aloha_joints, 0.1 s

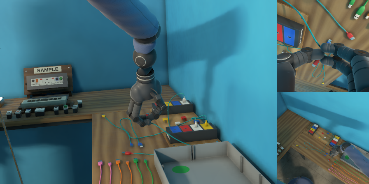R joints 86 56 -113 112 -48 -4 -49, 669 -251 109, 7 33 -94, -98 -16 -13, 0, tips 0 -8 159, 15 4 160, -15 5 159. Torso joints 862. Base. Camera 340 -1481 537, 23 94 -24, 97 -25 -6
[1.496, 0.972, -1.971, 1.947, -0.843, -0.064, -0.855, 0.00, 0.000, -0.008, 0.159, 0.015, 0.004, 0.160, -0.015, 0.005, 0.159, 0.862, 0.000, 0.000, 0.000]

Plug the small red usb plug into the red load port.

[1.447, 1.019, -1.910, 1.920, -0.772, 0.011, -0.574, 0.00, 0.000, -0.001, 0.153, 0.015, -0.003, 0.156, -0.015, 0.000, 0.156, 0.864, 0.000, 0.000, 0.000]
